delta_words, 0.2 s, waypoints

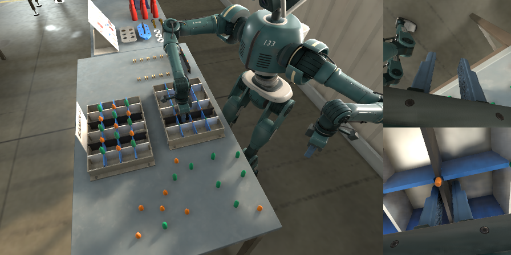R -45 869 798, 0 100 0, -28 0 96, 15. L 443 723 498, -1 100 0, -58 0 -81, 32. Base. Camera 898, 0 76 65, 100 0 0

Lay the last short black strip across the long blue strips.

R up 19 open 9 L right 0
